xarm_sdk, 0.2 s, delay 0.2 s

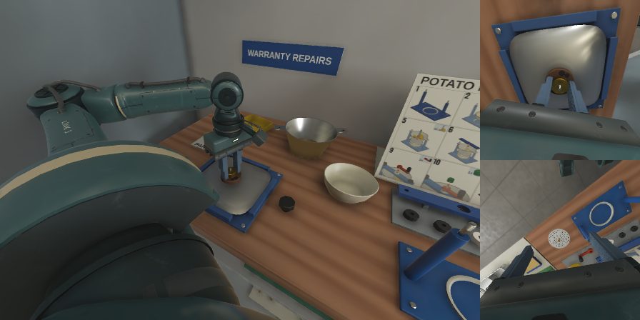R 432 -258 1054, 0 0 -100, 0 100 0, 110. L 284 404 853, 1 0 -100, -100 -6 -1, 29. Base. Head 55 38. Camera 79 71 1189, 46 65 -61, 82 -58 0
right.set_servo_cartesian([432.4, -257.8, 1054.3, 180.0, 0.0, 179.9])
right.set_gripper_position(850)
left.set_servo_cartesian([284.4, 403.6, 852.9, -179.4, 0.1, -86.5])
left.set_gripper_position(228)
base.move(0.0, 0.0, 0.0)
head.move(54.8, 37.6)

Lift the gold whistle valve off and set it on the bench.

left.set_servo_cartesian([288.1, 405.3, 873.0, -179.4, 0.0, -86.4])
left.set_gripper_position(6)
base.move(0.0, -0.1, 0.0)
head.move(54.7, 37.6)
